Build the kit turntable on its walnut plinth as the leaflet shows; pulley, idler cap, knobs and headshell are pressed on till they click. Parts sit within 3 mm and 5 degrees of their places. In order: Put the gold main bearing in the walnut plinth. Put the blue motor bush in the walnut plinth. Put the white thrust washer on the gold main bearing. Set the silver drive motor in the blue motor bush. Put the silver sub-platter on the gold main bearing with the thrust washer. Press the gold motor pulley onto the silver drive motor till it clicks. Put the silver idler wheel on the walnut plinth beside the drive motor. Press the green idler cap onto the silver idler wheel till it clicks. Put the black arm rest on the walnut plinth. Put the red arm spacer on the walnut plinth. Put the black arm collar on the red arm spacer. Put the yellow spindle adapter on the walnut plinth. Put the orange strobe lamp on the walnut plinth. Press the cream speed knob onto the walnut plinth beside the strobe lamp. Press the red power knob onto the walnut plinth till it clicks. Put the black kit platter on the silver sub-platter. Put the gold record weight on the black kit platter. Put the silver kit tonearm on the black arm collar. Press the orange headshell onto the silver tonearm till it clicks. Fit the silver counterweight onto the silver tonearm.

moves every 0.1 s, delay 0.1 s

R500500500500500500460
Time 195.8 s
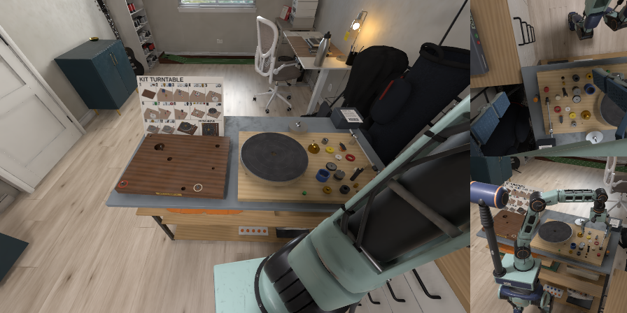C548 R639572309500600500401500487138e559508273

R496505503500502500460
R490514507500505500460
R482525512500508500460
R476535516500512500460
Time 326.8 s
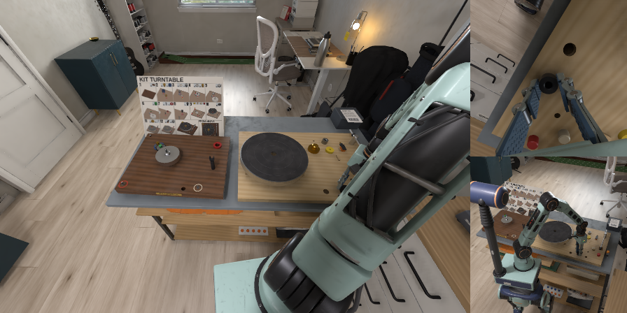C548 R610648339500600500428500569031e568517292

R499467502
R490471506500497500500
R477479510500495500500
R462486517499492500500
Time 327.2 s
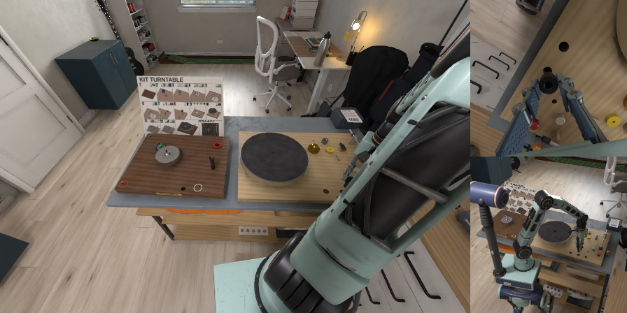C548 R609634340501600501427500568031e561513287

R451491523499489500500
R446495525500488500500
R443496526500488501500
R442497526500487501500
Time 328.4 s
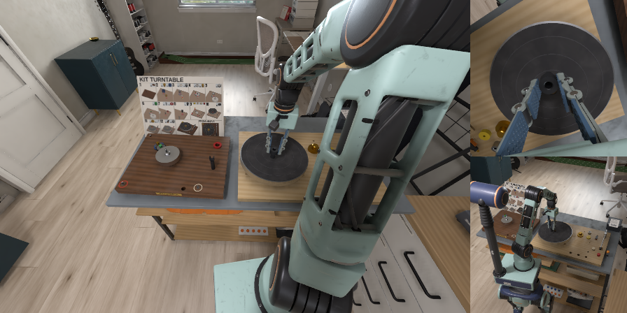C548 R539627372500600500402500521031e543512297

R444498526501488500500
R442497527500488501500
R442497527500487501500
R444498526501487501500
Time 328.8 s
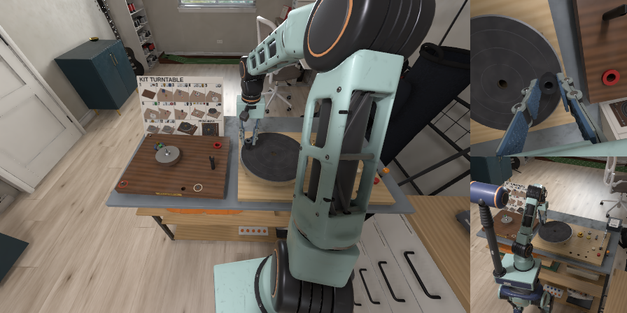C548 R514626383501600500400501503031e538518308

R445500525501488501500
R449505523501489500500
R459512519501491500500
R474516512501494501500
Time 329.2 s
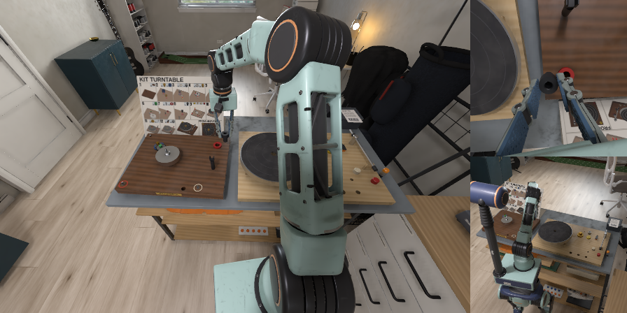C548 R490626394501600499401501484031e528528320

R488517506501497501500
R497511502
hold
hold
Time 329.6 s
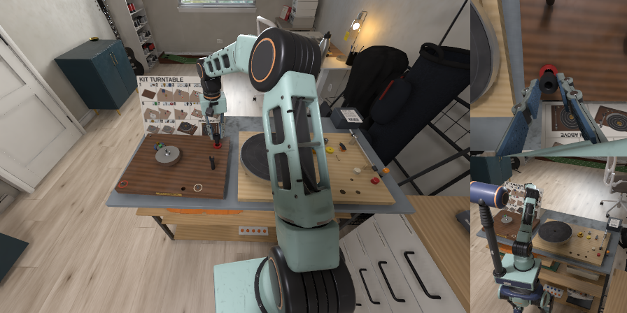C548 R482632397500600500402500478031e524533325

hold
R500500500
R500502500
R500504500
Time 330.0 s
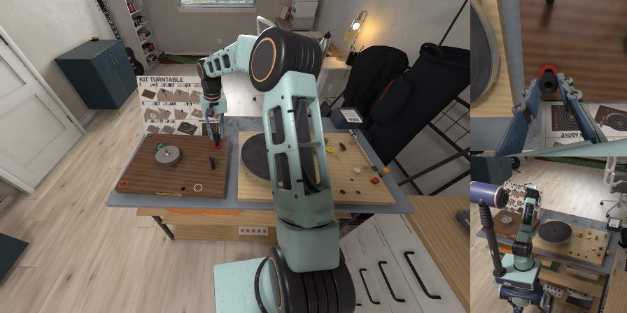C548 R482632397500600500402500479031e524533325

R500506500
R500506500
R500505499
R500505500
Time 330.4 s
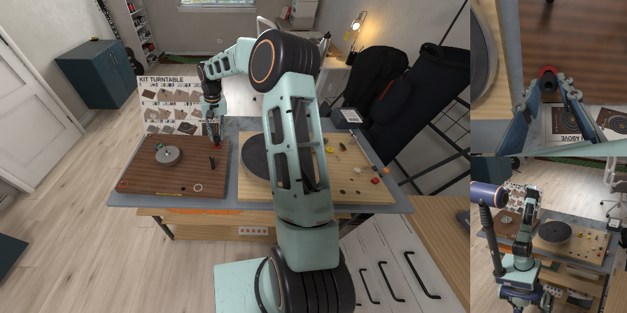C548 R482635397500600500402500479031e524534326

R500505500
R500506500
R500506500
R500506500
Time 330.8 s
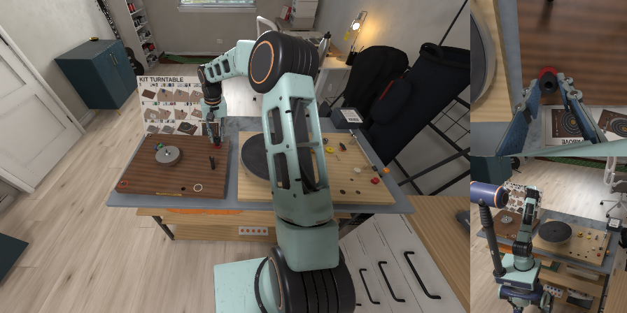C548 R482637397500600500402500479031e524535327

R500506500
R500505500
R500505500
R500505500
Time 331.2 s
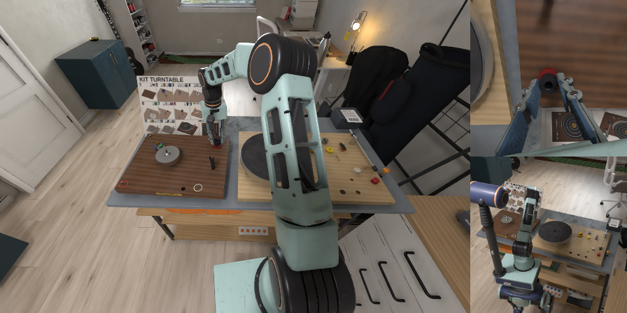C548 R482640397500600500402500479031e523536327

R500506500
R500506500
R500505500
R500503500
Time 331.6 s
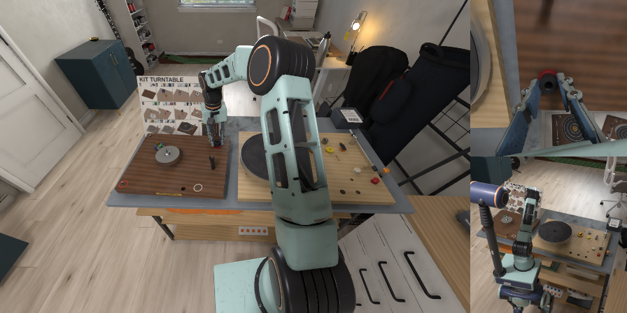C548 R482642397500600500402500479031e523537328

hold
hold
R500501500500500500515
R500501500500500500509
hold
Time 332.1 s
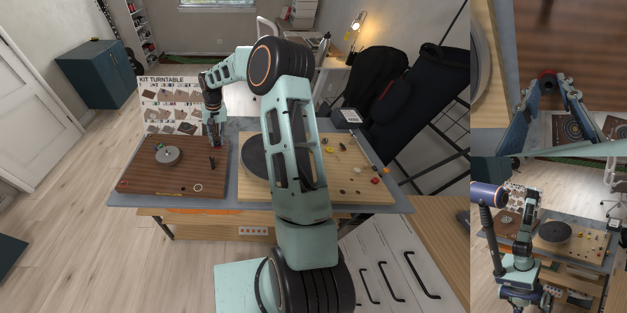C548 R482642397500600501402500479035e523537328

R500498500
R500488500
R501479500
R502475500
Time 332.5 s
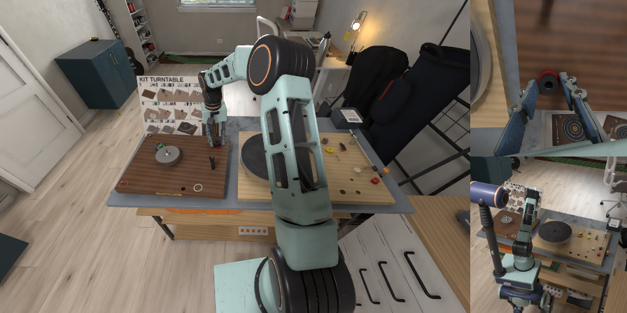C548 R482641397500600500402500479040e523536327

R506478500500501500513
R520485500502502500500
R535491499504502500500e521483486
R550496498505503500500
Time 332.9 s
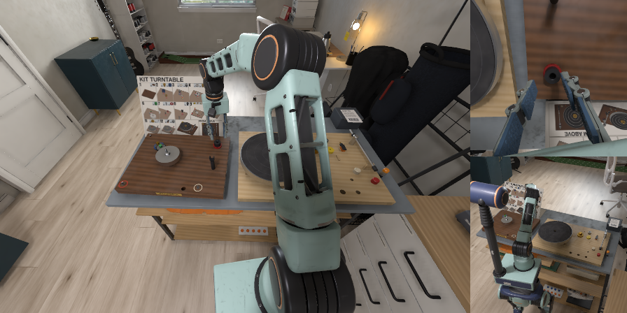C548 R486632397500600502402501480051e526531323

R559499498506505500500
R563501498507506500500
R564502498507505501500
R564502498507505501500
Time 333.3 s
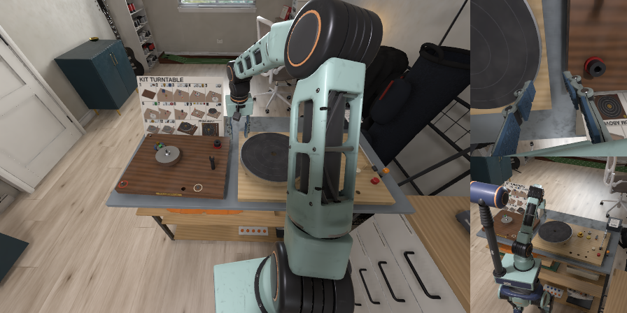C548 R514631396500599513401502487053e540521312

R565502498507505500500
R563502498507505499500
R564502498507505500500
R564502498507505500500
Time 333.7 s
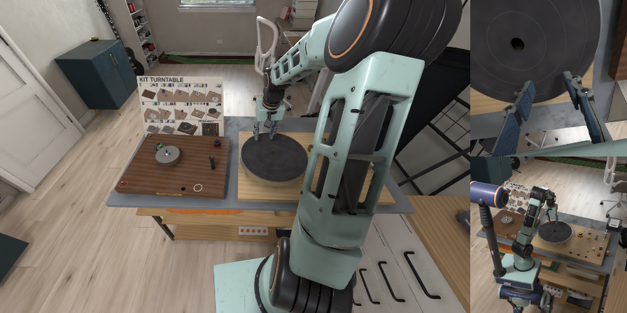C548 R539632396501597522400502494053e546518306

R565502498507505500500
R564502498507505500500e527501488
R564503499507506500500e529503489
R564503499507506500500
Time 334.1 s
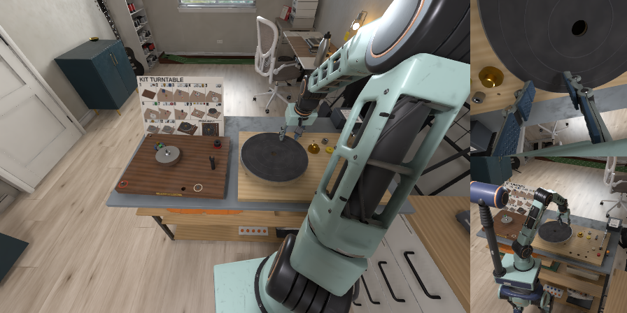C548 R567633395502595532400502502053e557517300

R564502498508505500500
R563502498508505499500
R563504498507505499500
R556510499506505500500
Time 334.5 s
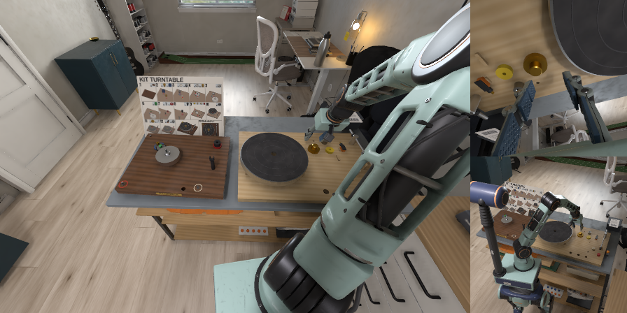C548 R595634394505590543400501510053e571520296

R548515499506504500500
R530518499
R515518499502501500500
R505511500
